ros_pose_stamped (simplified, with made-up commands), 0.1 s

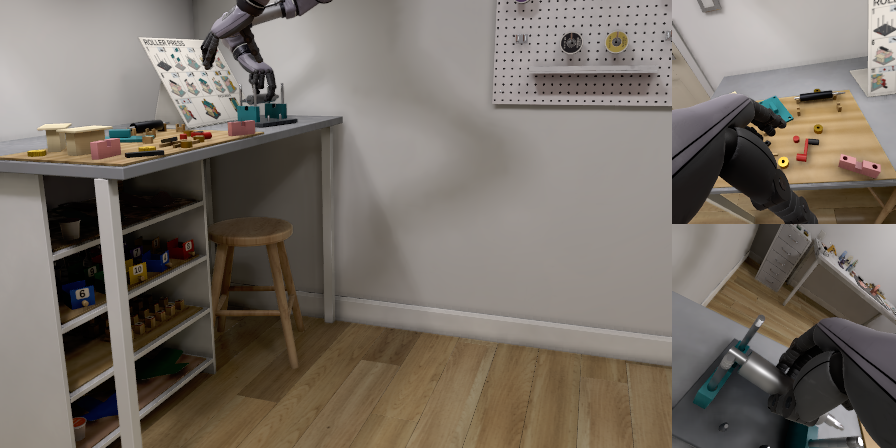R 73 -303 887, -1 -1 -100, -73 68 0, 23, tips 14 29 124, 22 67 125, 5 67 125, -12 43 56, -28 40 51. L 159 199 1003, -11 -40 -91, -98 21 3, 96, tips 15 12 123, 26 -105 124, 5 -106 125, -16 -106 122, -40 -102 103. Base. Camera 166 1827 998, -15 -96 -24, -99 15 -1
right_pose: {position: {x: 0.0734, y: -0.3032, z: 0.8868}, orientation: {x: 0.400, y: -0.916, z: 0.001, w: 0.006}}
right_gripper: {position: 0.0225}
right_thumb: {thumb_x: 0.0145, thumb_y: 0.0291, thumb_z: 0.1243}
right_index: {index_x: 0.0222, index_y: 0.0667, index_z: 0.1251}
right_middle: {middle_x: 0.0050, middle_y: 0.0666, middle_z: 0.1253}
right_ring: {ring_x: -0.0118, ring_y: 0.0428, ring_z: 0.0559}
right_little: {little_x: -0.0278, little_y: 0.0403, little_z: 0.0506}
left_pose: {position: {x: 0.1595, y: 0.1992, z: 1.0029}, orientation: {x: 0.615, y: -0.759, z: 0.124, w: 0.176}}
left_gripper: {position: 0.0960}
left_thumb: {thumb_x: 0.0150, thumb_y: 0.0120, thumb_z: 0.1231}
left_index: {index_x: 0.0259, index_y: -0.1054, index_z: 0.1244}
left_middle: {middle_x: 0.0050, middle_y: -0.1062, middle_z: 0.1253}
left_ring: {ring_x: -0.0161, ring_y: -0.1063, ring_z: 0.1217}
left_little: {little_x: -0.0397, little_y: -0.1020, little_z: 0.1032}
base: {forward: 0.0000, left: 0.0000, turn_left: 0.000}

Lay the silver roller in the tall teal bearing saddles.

right_pose: {position: {x: 0.0739, y: -0.3041, z: 0.8838}, orientation: {x: 0.404, y: -0.915, z: 0.002, w: -0.003}}
right_gripper: {position: 0.0076}
right_thumb: {thumb_x: 0.0186, thumb_y: 0.0618, thumb_z: 0.1105}
right_index: {index_x: 0.0213, index_y: 0.0501, index_z: 0.1192}
right_middle: {middle_x: 0.0050, middle_y: 0.0479, middle_z: 0.1165}
right_ring: {ring_x: -0.0117, ring_y: 0.0428, ring_z: 0.0558}
right_little: {little_x: -0.0276, little_y: 0.0404, little_z: 0.0506}
left_pose: {position: {x: 0.1595, y: 0.1991, z: 1.0030}, orientation: {x: 0.615, y: -0.759, z: 0.124, w: 0.176}}
base: {forward: 0.0000, left: 0.0001, turn_left: 0.000}
